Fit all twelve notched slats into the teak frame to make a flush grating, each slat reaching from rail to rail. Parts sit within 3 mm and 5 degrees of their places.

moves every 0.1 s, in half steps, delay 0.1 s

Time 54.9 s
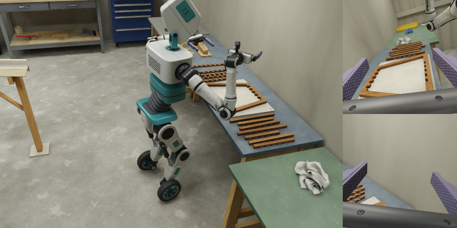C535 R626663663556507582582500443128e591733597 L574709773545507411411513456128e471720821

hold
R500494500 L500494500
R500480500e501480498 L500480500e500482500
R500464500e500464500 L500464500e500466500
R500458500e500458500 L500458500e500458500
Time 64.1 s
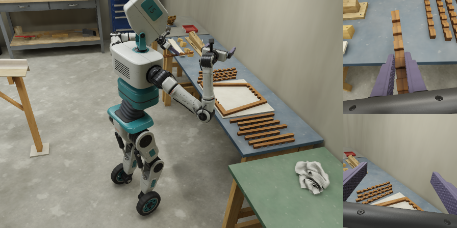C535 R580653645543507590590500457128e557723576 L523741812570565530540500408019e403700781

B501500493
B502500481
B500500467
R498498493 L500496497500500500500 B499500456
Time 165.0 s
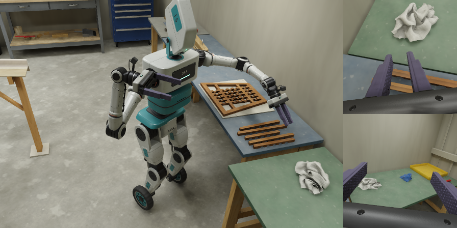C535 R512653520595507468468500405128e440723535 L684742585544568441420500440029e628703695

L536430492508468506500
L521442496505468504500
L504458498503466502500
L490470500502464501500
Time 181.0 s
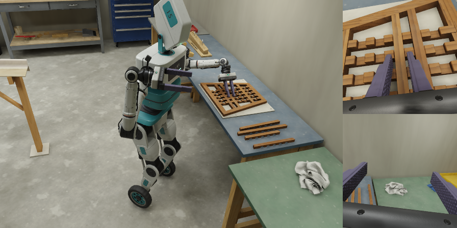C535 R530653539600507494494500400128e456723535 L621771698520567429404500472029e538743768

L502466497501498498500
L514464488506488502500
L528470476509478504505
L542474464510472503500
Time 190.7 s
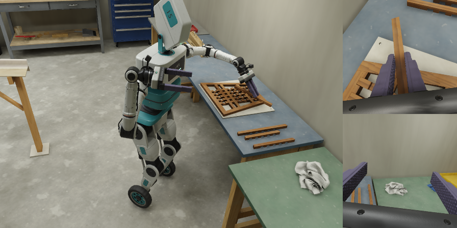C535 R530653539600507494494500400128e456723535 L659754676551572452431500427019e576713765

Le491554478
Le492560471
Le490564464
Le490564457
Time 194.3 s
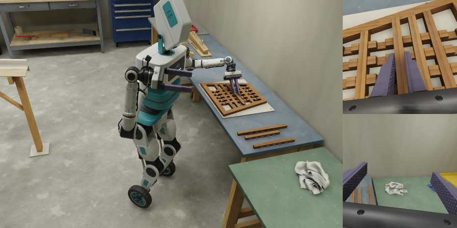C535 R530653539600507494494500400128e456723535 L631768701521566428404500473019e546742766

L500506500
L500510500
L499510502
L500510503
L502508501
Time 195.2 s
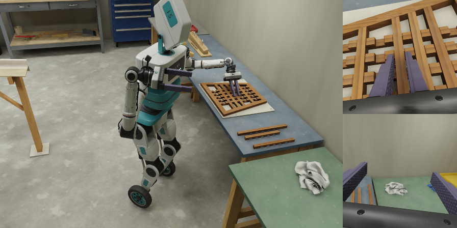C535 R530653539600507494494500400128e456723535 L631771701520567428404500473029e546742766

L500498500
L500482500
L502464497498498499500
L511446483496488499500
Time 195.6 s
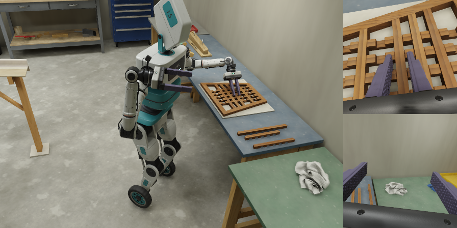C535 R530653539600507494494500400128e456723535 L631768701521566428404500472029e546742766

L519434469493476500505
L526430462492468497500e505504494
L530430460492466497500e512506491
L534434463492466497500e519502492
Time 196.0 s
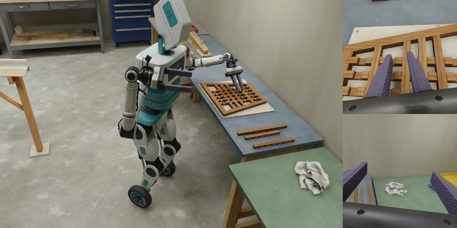C535 R530653539600507494494500400128e456723535 L636754695535563431411500454034e547741766

L534440466494466495500
L528452473494472495500
L519466482495480496500
L510482490496488499500
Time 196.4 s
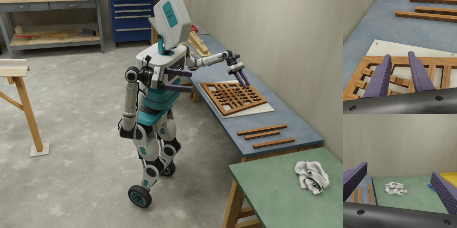C535 R530653539600507494494500400128e456723535 L643742688552559438424500435034e552741764

hold
hold
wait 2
B500500499
B500500489
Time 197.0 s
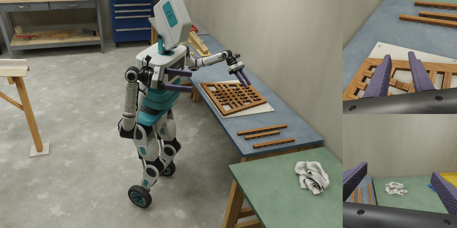C535 R530653539600507494494500400128e456723535 L643740687555558439426499433034e553741764

B500500473
R497500498 L500500497 B500500456
L501500496 B501500446
B501500442
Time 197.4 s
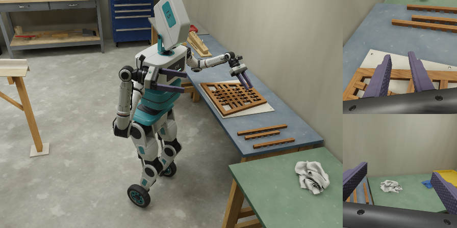C535 R520653536599507486486500401128e446723538 L645741675550558435421499439034e561741758

B500500447
B500500458
B500500475
L500500503
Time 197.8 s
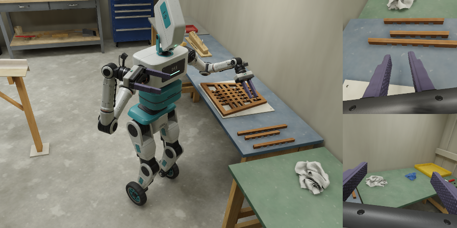C535 R498653532595507470470500405128e426723546 L645740648539558428412499452034e575741744

R504500501 L502500504
L500500503
hold
hold
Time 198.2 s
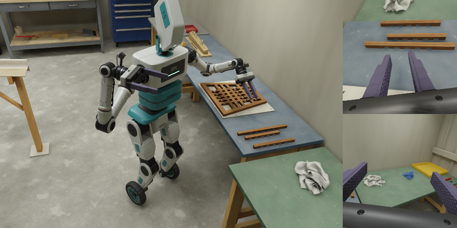C535 R497653532595507469469500405128e424723547 L645740647538558428412499453034e576741743

hold
L505504481503492502500
L513510460506484505500
L521510443509478504500
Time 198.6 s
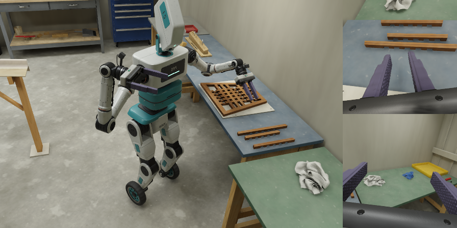C535 R497653532595507469469500405128e424723547 L645741644540559430414499450034e578740743

L528508433509472504500
L533506430508466506500e559502404
L533506427505464506500e547514382
L528504428505464504500
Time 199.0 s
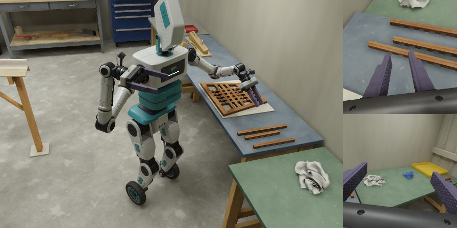C535 R497653532595507469469500405128e424723547 L652743629551566445427499431034e591738728

L521506433505464504500
L515508441502464504500e520492405
L510510447500466503500e520478425
L506512456500466500500e515476434
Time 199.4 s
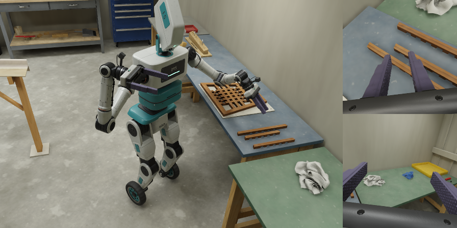C535 R497653531595507469469500405128e424723546 L657745614562569463449499414034e597738703

L500514460500468500500e521464446
L497516465500468500500e528448453
L495518471500464500500e525444448
L492520474500464500500e515450441
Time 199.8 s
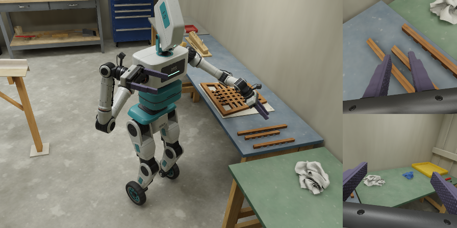C535 R497653532595507469469500405128e424723547 L657748606570569481474500404034e602730690

L489522474498464499500e503462434
L490522477498464499500e494470432
L490520480500464497500e486474429
L491520483500464497500e481472430
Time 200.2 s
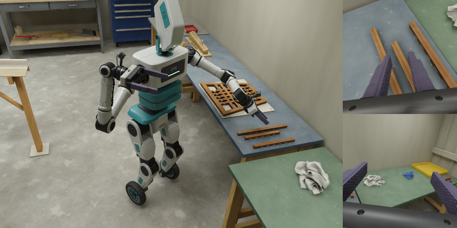C535 R497653532595507469469500405128e424723547 L655753601574568501502500400034e603721676

L492518484500466497500e478468430
L496514489501472498500e478472440
L498510493501480498500e481478455
L498506496500490497500
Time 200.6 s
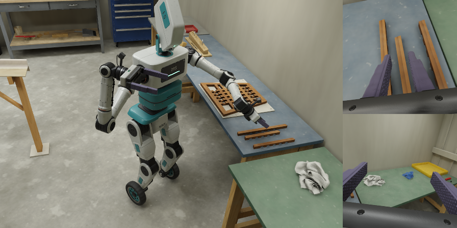C535 R497653531595507469469500405128e424723547 L654756598573566520526500403034e599714660

hold
hold
hold
L518524503500500503500e503494500
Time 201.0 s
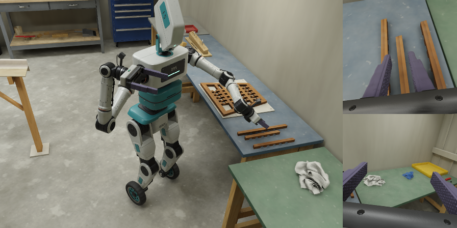C535 R497653532595507469469500405128e424723547 L654757597573565522529500404034e597713658

L534546508e504490501
L531552509e503494500
L516550505e500498500
L506542502e498502496
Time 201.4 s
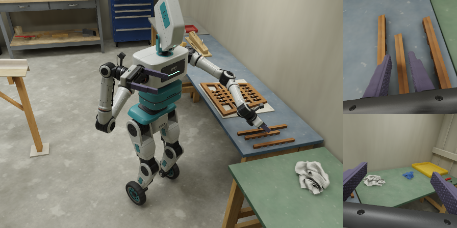C535 R497653532595507469469500405128e424723547 L659766599572566522529500404034e598712657

L502532501e498500493
L500522500e498498493
L498514499e498498496
hold
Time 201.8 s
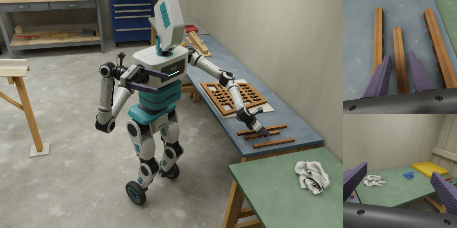C535 R497653532595507469469500405128e424723547 L660773599572566522529500404034e597712656

L500502500
L502500501500500500466
L502500501
hold
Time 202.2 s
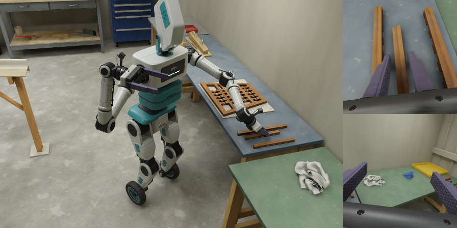C535 R497653532595507469469500405128e424723547 L660773599572566522529500404034e597712656

hold
hold
hold
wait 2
L500484500
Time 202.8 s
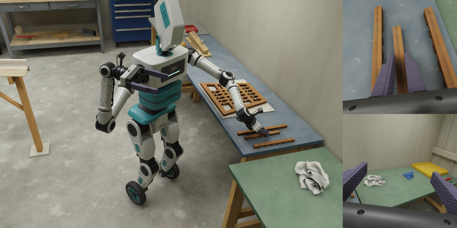C535 R497653532595507469469500405128e424723547 L660773599572566522529500404019e597712656

L500466500e512468504
L504460505499506502500
L510462513500514503500
L519466525500522503500
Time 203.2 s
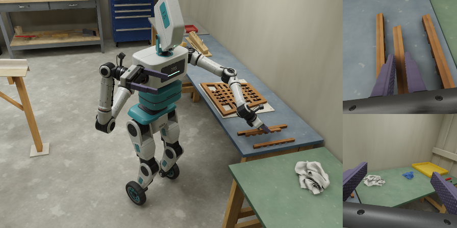C535 R497653531595507469469501405128e424723547 L660766600573566519525500403019e600707659

L524468534500528503500
L527470541499532504500
L527470543499532504500
L527470543500532503500
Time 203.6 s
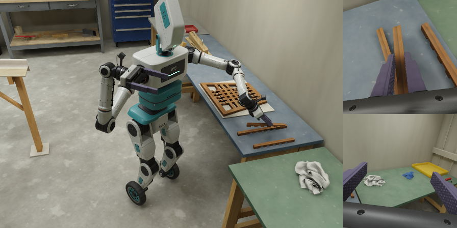C535 R497653532595507469469500405128e424723547 L666759608573568502503500400019e609702677

L527470541500532503500
L527470541500530503500
L527470541500530503500
L520474536500526503500
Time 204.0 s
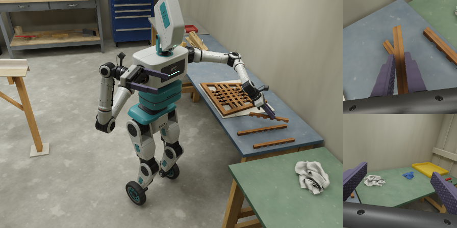C535 R497653532595507469469500405128e424723547 L671752617570569485479500402019e613697699

L515482527500518503500
L509490512
L503496502500502500500
hold
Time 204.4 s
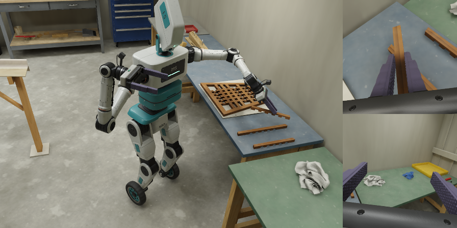C535 R497653532595507469469500405128e424723547 L674749622567571477468500405019e612695710

hold
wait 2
L500502500
L500502503
hold
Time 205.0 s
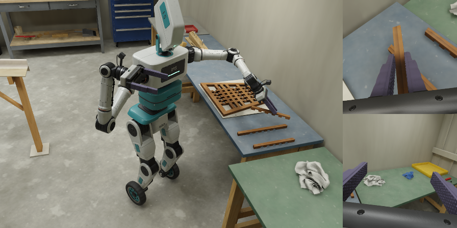C535 R497653532595507469469500405128e424723547 L674749622567570477467500405019e612695710

hold
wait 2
Le498524503
Le496542502
L500502500e496542499
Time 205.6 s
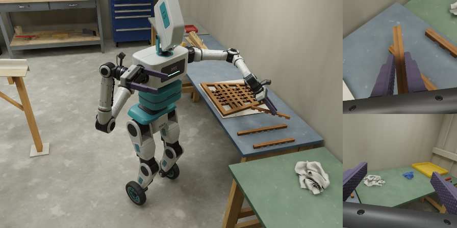C535 R497653532595507469469500405128e424723547 L674749622567570477467500405019e612697711

Le494544498
Le494542495
Le492542494
Le490544493
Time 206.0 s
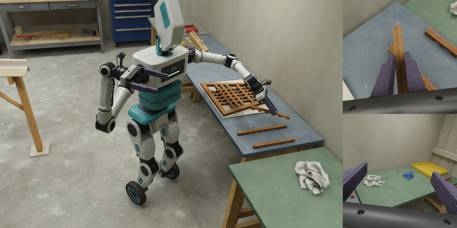C535 R497653532595507469469500405128e424723547 L674749622567571477467500405019e611707710

Le489544491
Le487546487
Le485548486
Le483548482
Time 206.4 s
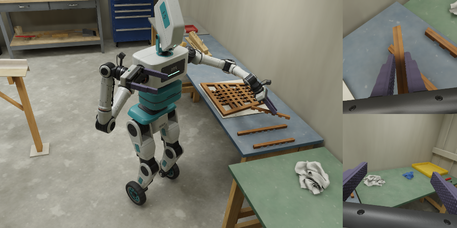C535 R497653532595507469469500405128e424723547 L674749622567571477467500405019e608717708

Le481548478
Le478548476
Le478544476
hold
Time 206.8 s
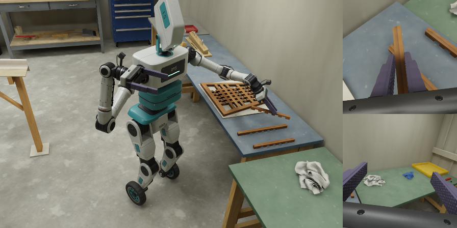C535 R497653532595507469469500405128e424723547 L674749622567571477467500406019e604728704

hold
hold
L500500503500502500500
L499502517500510500500
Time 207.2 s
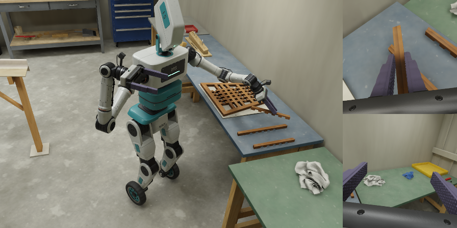C535 R497653532595507469469500405128e424723547 L674749622567570477467500405019e603730702

L502506534502520501500e495500556
L509508554500528503500
L515510569500532503500
L520510579500534503500
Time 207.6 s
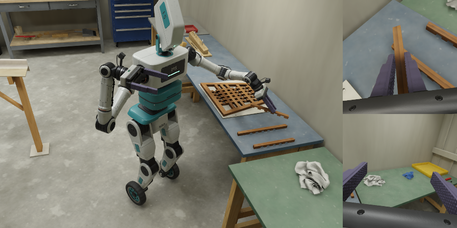C535 R497653532595507469469500405128e424723547 L675751630563571468455500411019e602730714

L525512582502532501500
L528510582502530501500
L525508579502526501500
L520504576502524501500
